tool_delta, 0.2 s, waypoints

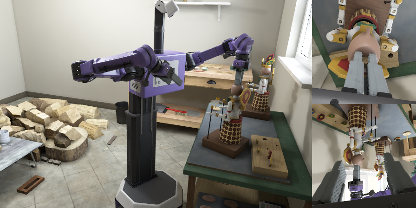R 91 293 1113, 66 62 44, -64 14 76, 61. L 455 337 1308, 0 100 0, 67 0 75, 9. Base. Camera 750, 1 34 94, 100 -3 0

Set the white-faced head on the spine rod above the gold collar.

R500500500 L500500503500500500513 B500500500
